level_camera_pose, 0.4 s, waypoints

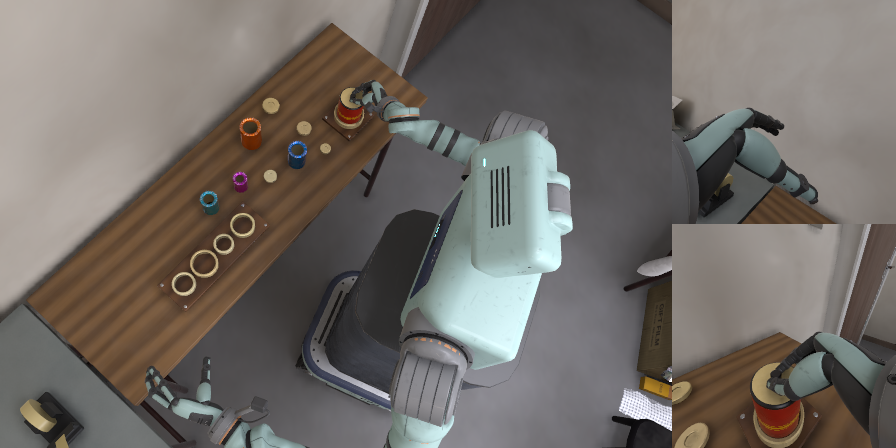R 182 1329 824, -69 70 19, 24 -3 97, 4, tips 15 27 104, 13 50 106, 6 37 54. L -175 1067 86, -34 28 90, 90 37 23, 81, tips 13 10 103, 18 -89 104, 3 -89 105. Base. Camera 1448, 9 94 32, 100 -10 0
R546832456431570519524497597004t500500500i500500500m500500500 L456767272466528590590537523081t500500500i500500500m500500500 B500500500

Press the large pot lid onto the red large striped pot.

R545831456432571519524498597000t499508498i501491497m500500499 L456767272466528589590537523081
